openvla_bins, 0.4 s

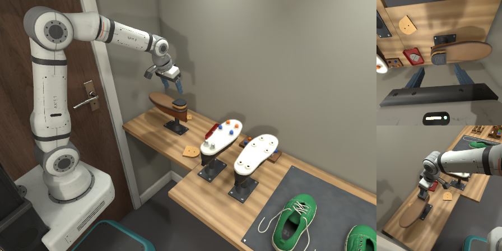R -68 -170 1062, 23 60 77, -76 -39 53, 76. Camera 778, -1 -80 -60

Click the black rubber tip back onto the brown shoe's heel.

124 124 120 128 128 128 176
